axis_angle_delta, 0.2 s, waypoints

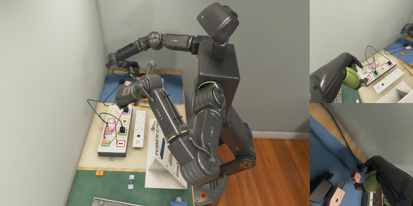R 486 -331 839, -56 15 -81, -24 -97 -1, 29, tips 15 16 125, 15 77 126, 6 44 74, -10 40 67, -21 39 60. L 368 248 1141, 1 -32 -95, -100 5 -3, 23, tips 15 -21 124, 15 -73 125, 6 -43 75, -10 -40 66, -22 -39 60. Base. Camera 161 869 1768, 11 -71 -70, -99 -16 1

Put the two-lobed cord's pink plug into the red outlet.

right position: 0.0 -0.1 -1.1; gripper: 3.0; thumb: 0.0 0.0 0.0; index: 0.0 0.0 0.0; middle: 0.0 -0.1 -0.1; ring: 0.0 0.0 0.0; little: 0.0 0.0 -0.1
left position: 0.0 0.0 0.0; rotation: 0.47 0.01 -0.88 0.3; gripper: 2.3; thumb: 0.0 0.0 0.0; index: 0.0 0.0 0.0; middle: 0.0 0.0 -0.1; ring: 0.0 -0.1 -0.1; little: 0.0 0.0 0.0
base: 0.0 0.0 0.0
